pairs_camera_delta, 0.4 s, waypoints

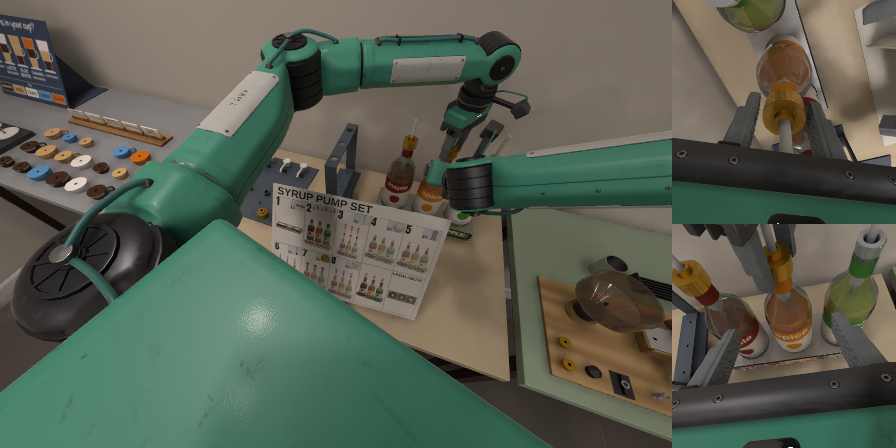R 267 -119 568, 26 -28 93, 95 27 -18, 90. L 296 -188 621, 2 58 81, -78 52 -36, 45. Base. Head 35 54. Camera 685, 0 -58 -82

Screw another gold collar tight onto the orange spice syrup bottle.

R: position x=-1 y=+1 z=+1 rotation rx=-0.2 ry=+0.1 rz=+0.0 | L: position x=+0 y=+0 z=+0 rotation rx=-0.8 ry=-31.4 rz=-43.0 | base forward=+0 left=+0 turn_left=+0.0
